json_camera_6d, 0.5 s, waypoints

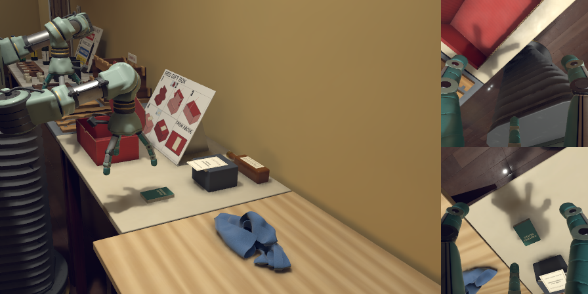R -273 40 1248, -5 93 36, 46 -30 83, 142, tips 0 -80 147, 69 40 147, -69 40 147. L -570 -179 1575, -5 93 36, 31 36 -88, 142, tips 0 82 147, 71 -41 147, -71 -41 147. Base. Camera 635, 5 -93 -36
{"right": {"position": [-0.273, 0.040, 1.248], "rotation": [-0.885, -0.211, 0.415, 0.463, -0.297, 0.835], "gripper": 0.142, "thumb": [0.000, -0.080, 0.147], "index": [0.069, 0.040, 0.147], "middle": [-0.069, 0.040, 0.147]}, "left": {"position": [-0.570, -0.179, 1.575], "rotation": [0.951, -0.063, 0.304, 0.306, 0.359, -0.882], "gripper": 0.142, "thumb": [0.000, 0.082, 0.147], "index": [0.071, -0.041, 0.147], "middle": [-0.071, -0.041, 0.147]}, "base": [0.000, 0.000, 0.000]}

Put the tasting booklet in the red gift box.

{"right": {"position": [-0.235, 0.060, 1.276], "rotation": [-0.685, -0.293, 0.666, 0.727, -0.215, 0.653], "gripper": 0.104, "thumb": [0.000, -0.063, 0.147], "index": [0.050, 0.029, 0.147], "middle": [-0.050, 0.029, 0.147]}, "left": {"position": [-0.570, -0.178, 1.575], "rotation": [0.951, -0.064, 0.304, 0.306, 0.358, -0.882], "gripper": 0.142, "thumb": [0.000, 0.082, 0.147], "index": [0.071, -0.041, 0.147], "middle": [-0.071, -0.041, 0.147]}, "base": [0.000, 0.000, 0.000]}
